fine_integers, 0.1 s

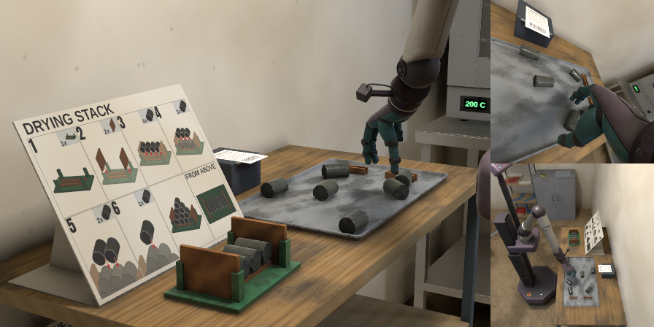R 458 -287 90, -4 -5 -100, 80 -60 0, 74, tips 15 2 125, 24 91 126, 7 91 125, -10 40 66, -21 39 59. Base. Camera -153 1231 502, 51 -82 -25, -85 -53 -1
45822,-28724,9011,27833,13881,-933,7391,1492,218,12460,2372,9130,12551,680,9088,12519,-977,3982,6611,-2148,3853,5908,0,0,0

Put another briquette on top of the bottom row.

45262,-33473,7734,28553,12861,-86,7430,1498,227,12462,2369,9141,12548,677,9098,12517,-982,3974,6615,-2138,3833,5918,-1,10,-1
